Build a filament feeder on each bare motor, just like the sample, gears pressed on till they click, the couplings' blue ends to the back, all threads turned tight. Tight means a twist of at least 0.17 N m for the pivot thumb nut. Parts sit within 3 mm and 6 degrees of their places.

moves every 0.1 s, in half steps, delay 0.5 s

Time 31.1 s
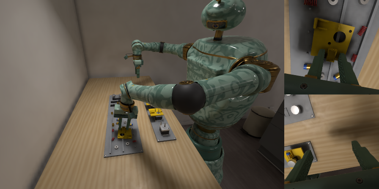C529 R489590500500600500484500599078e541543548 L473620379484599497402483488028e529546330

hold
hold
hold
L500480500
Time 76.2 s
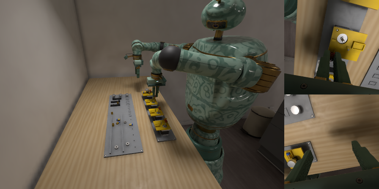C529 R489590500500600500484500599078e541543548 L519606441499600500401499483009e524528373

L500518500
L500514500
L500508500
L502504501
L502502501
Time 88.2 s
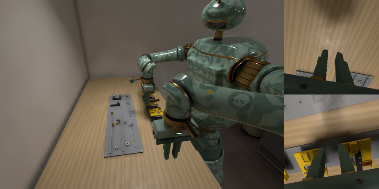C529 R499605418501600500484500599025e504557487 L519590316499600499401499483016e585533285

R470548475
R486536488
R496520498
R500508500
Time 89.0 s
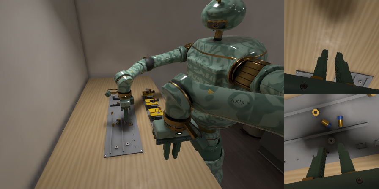C529 R475616397501600500485500599025e506558461 L519590316499600499401499483016e585533285

R501524503e504522500
R500522500
R500522500
R500516500
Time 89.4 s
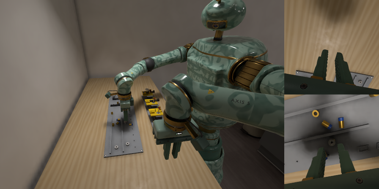C529 R475617397500600499485501599025e506558461 L519590316499600499401499483016e585533285

R502512501
R502508501
hold
hold
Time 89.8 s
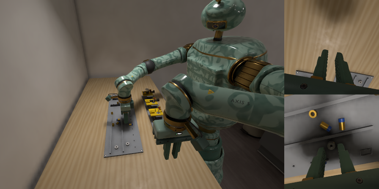C529 R474622397501600499485501599025e507562461 L519590316499600499401499483016e585534285

R500498500499500502482
hold
hold
hold
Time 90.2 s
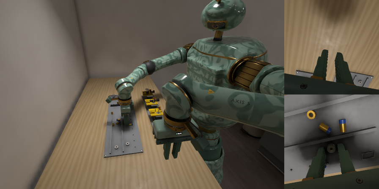C529 R475624397500600499485501599025e508563461 L519590316499600499401499483016e585534285

hold
hold
R502482501
R502460501
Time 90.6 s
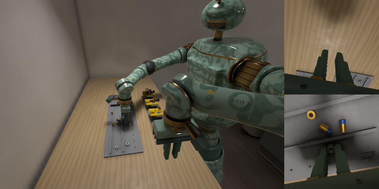C529 R474624397500600499485501599015e508563461 L519590316499600499401499483016e585534285

R506428506500496500500
R515410515500492500500
R535420537501482498500
R556446557501470498500
R575472576501460498500
R586490589501452498500e498502601
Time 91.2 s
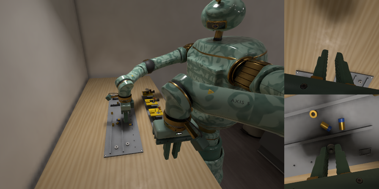C529 R475616397499600499484501599015e506559463 L519590316499600499401499483016e585534285

R592500595501450498500e505506602
R594502595504450497500e511502599
R592502595504450497500
R587498587502452496500
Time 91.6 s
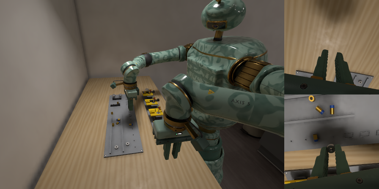C529 R485604407499600499465501594015e503552477 L519590316499600499401499483016e585534285

R574500573501460498500
R554500556501470498500
R532504533503482499500
R515508515
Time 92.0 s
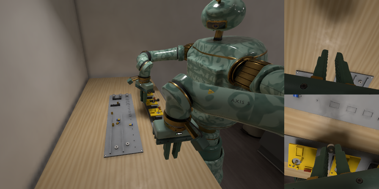C529 R504604426499600499435500576015e505553498 L519590316499600499401499483016e585533285

hold
hold
hold
R500506500
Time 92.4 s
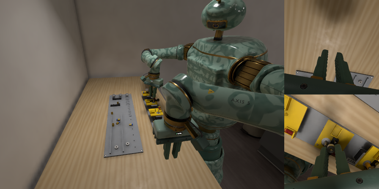C529 R516604438499600500420500559015e508552509 L519590316499600499401499483016e585533285

R500514500498500499500
R502516501
R502514501
R503512499
R501510498
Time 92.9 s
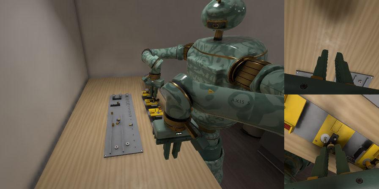C529 R516605438500600500419500559015e508552509 L519590316499600499401499483016e585533285

R500508500
R500506500
R502504501
hold
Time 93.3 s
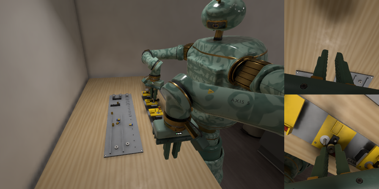C529 R516608438500600500419500559015e509554510 L519590316499600499401499483016e585533285

hold
hold
R500498500500500500510
R500498500500500500507
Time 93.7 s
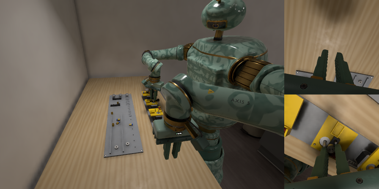C529 R516610438500600500419500559015e509555510 L519590316499600499401499483016e585533285

hold
hold
hold
hold
R500486500
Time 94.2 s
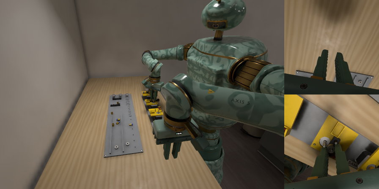C529 R516610438500600500419500559025e509555510 L519590316499600499401499483016e585533285

R496472500500504500500
R476474503500524500500
R453486507500548500500
R424496511500576500500
R401498515500598500500
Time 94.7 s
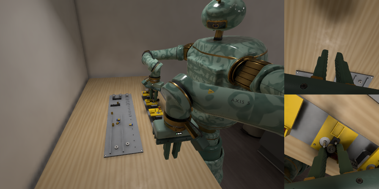C529 R516609438500600500419500559022e509555510 L519590316499600499401499483016e585533285

R390500519500610500500
R388500519500614500500
R387500517502612501500
R385500516502612501500e492518473
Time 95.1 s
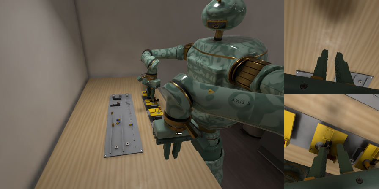C529 R507605439500600499442501581022e509554511 L519590316499600499401499483016e585533285

R387504517501612503500
R390512516501610503500e487506461
R404528515502596501500e489504458
R426546511501574503500e493508462
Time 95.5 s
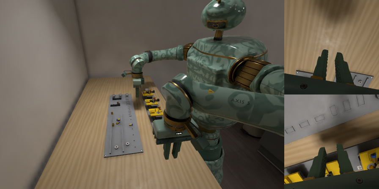C529 R484605444501600499518501598022e509556510 L519590316499600499401499483016e585533285

R456548506501544503500e497512476
R480536503501518503500
R496520500
hold
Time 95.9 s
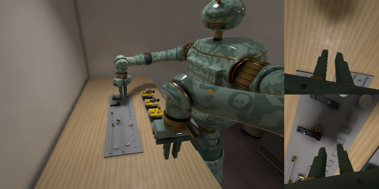C529 R461608447501600499581499559022e507558502 L519590316499600499401499483016e585533285

R500500500499500502500
hold
R502500501
R502504501
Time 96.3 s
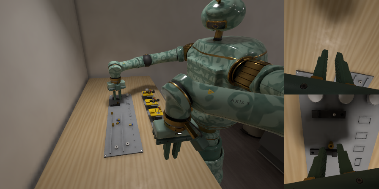C529 R455616448501600500591500541022e506561499 L519590316499600499401499483016e585533285

R502512501
R500518500500502500500
R501520498
R503518499
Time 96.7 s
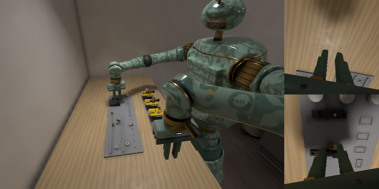C529 R455616448500600499591500541022e507561499 L519590316499600499401499483016e585533285

R502514501
R500508500
R500506500
hold
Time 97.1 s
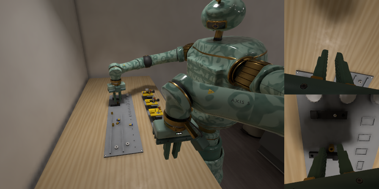C529 R455620448500600499592500540022e507563498 L519590316499600499401499483016e585533285

hold
R502498501500500500478
hold
hold
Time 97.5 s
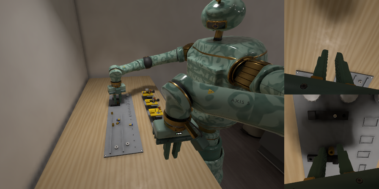C529 R455622448500600499592500540022e507564498 L519590316499600499401499483016e585533285

hold
hold
hold
R500482500
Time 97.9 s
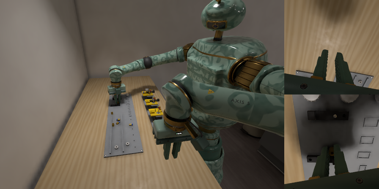C529 R456622448500600499592500540011e507564498 L519590316499600499401499483016e585533285

R501460498
R503428499500496500500
R510412498500488500500
R527422496500466500500
R546450490501440498500
R564476486501416498500
R575492483500400500500
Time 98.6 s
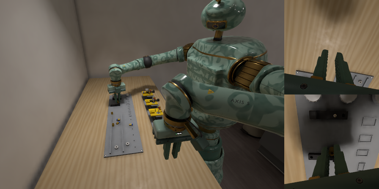C529 R456617448500600499591500540011e506560499 L519590316499600499401499483016e585533285

R579500483500394500500
R583500481501392498500
R580500481501394498500
R580500481501392498500
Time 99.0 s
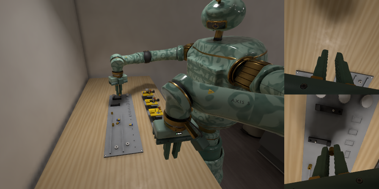C529 R462603446500600500574500567011e506552504 L519590316499600499401499483016e585533285

R580500481499392497500e502490505
R580498481499392497500e500490500
R580498481498392499500e498490495
R580500481500392500500
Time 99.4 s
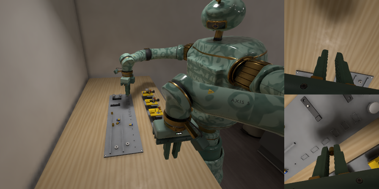C529 R478603442499600500508500600011e507549508 L519590316499600499401499483016e585533285

R580500481500392500500
R577498482501396498500
R565498485501410498500
R551500489499430497500
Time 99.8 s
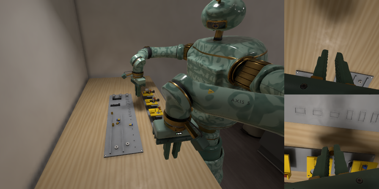C529 R495603438500600500436500577011e507547509 L519590316499600499401499483016e585533285

R531502494498458499500
R515506497500480500500
hold
hold
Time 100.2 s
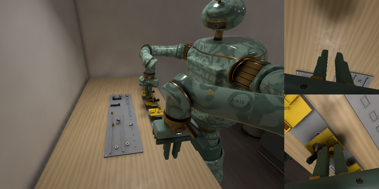C529 R511603434499600500401499511011e506543505 L519590316499600499401499483016e585533285

R500500500
hold
hold
hold
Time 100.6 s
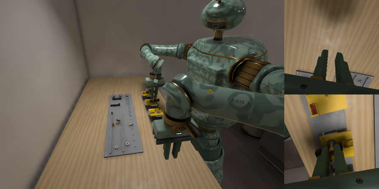C529 R517604433499600500401499484011e505542503 L519590316499600499401499483016e585533285

R500502500
R500506500498500499500
R500510500
R500512500
R502514501
R502516501
R501520503
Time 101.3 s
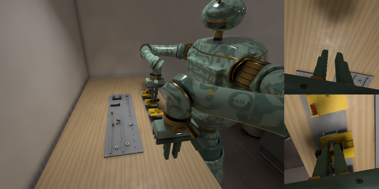C529 R516605433500600500401500484011e505543503 L519590316499600499401499483016e585533285

R500518500
R500520500
R500518500
R500514500
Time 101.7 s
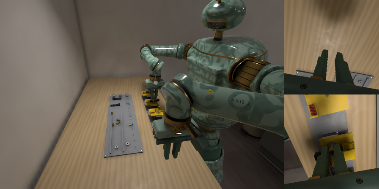C529 R517607433500600499401500484011e505545503 L519590316499600499401499483016e585533285

R500516500
R500516500
hold
hold
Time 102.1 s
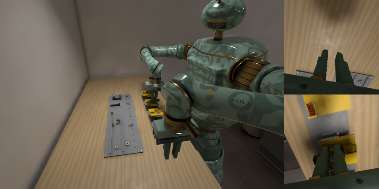C529 R516610433500600499401500484011e505546503 L519590316499600499401499483016e585533285

R500508500
R500502500
R500498500
R500496500 L500498500
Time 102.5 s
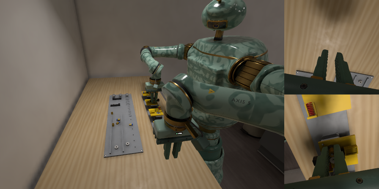C529 R516611433500600499401500484011e505546503 L519590316499600499401499483016e585533285

hold
R500494500
hold
hold
R500494500500500500510
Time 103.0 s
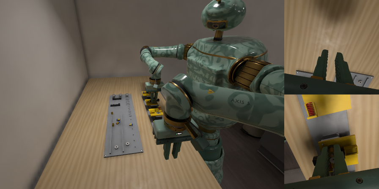C529 R516611433500600499401500484010e505546503 L519590316499600499401499483016e585533285

R500494500500500500508
hold
hold
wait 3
R500484500
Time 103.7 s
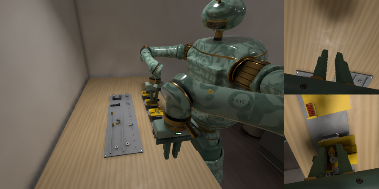C529 R516610433500600499401500484018e505546503 L519590316499600499401499483016e585533285

R496470498500500500511
R482472488
R463486476500502500500
R436494459500504500500
R415498448500504500500
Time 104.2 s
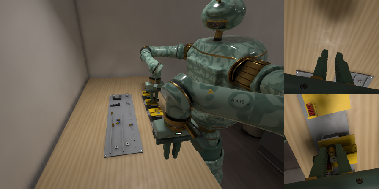C529 R516609433500600499401500484018e505545503 L519590316499600499401499483016e585533285

R403500439500504500500
R398500437499506502500
R394498435
R398500437499504502500
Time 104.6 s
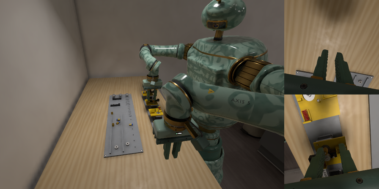C529 R509605428501600499401500485029e504543499 L519590316499600499401499483016e585533285

R398504437499506502500
R401510438
R418530450501504503500
R438548463
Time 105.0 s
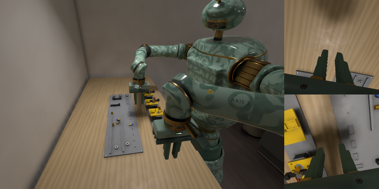C529 R488605416501600499401501489029e502542485 L519590316499600499401499483016e585533285

R466550479
R484538492
R496520498
hold
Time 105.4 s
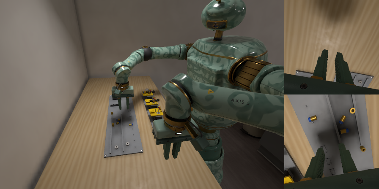C529 R468608404501600500400501492029e504543465 L519590316499600499401499483016e585533285

R500500500499500502500
hold
R501502503
R501506503
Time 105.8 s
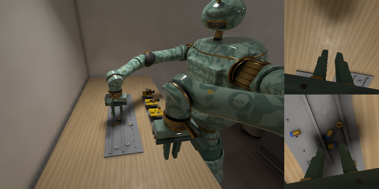C529 R463616401501600500400501493029e506549457 L519590316499600499401499483016e585533285

R501512503500502500500
R502518501
R502520501
R500518500
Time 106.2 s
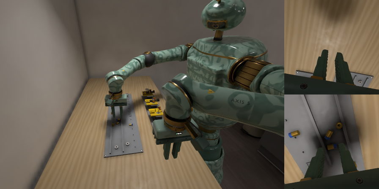C529 R463616401500600500400500493029e506549457 L519590316499600499401499483016e585533285

R500514500
R500510500
R502506501
hold
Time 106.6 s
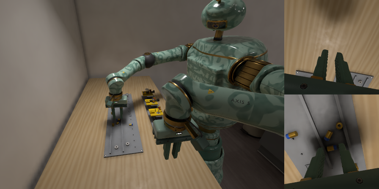C529 R463620401500600500400500494029e506551457 L519590316499600499401499483016e585533285

hold
hold
R500500500500500500480
hold
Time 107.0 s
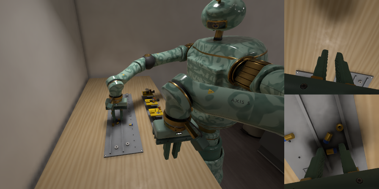C529 R463622401500600500400500493029e507552456 L519590316499600499401499483016e585533285

hold
hold
hold
hold
R502482501
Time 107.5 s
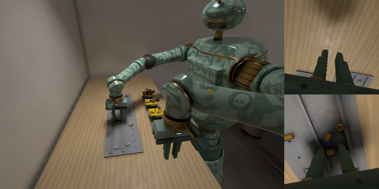C529 R463622401500600500400500494019e507552456 L519590316499600499401499483016e585533285

R502460501
R504430502
R508412506
R527424521500498500500e483458552
R550450538
R575478556500496500500
R593492568501494498500
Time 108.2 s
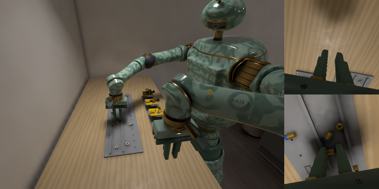C529 R463617401500600500400500493019e506548458 L519590316499600499401499483016e585533285

R603498575499494497500
R605500576501494498500
R605500576501494498500
R599500573502494496500
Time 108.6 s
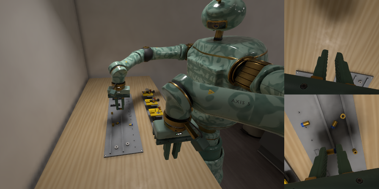C529 R470604406499600499400499492019e502541473 L519590316499600499401499483016e585533285

R583502560e514510564
R562502545501496498500
R534506525
R517508511
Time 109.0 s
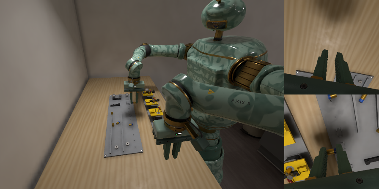C529 R491603421498600499401498488019e503540494 L519590316499600499401499483016e585533285

hold
hold
hold
R500508500
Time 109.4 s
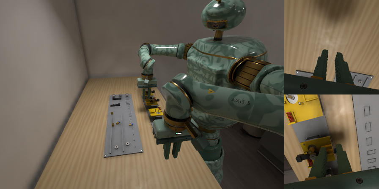C529 R506603432499600499401499485019e505541504 L519590316499600499401499483016e585533285

R500514500501502498500
R500516500
R500514500
R502512501
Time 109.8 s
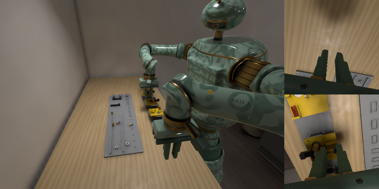C529 R507604433500600499401499485019e505542504 L519590316499600499401499483016e585533285

R502508501
R502506501
R500504500
R500502500
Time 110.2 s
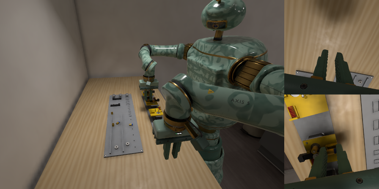C529 R507607432500600500401500485019e505543504 L519590316499600499401499483016e585533285

hold
hold
R502498501500500500510
R502498501500500500506
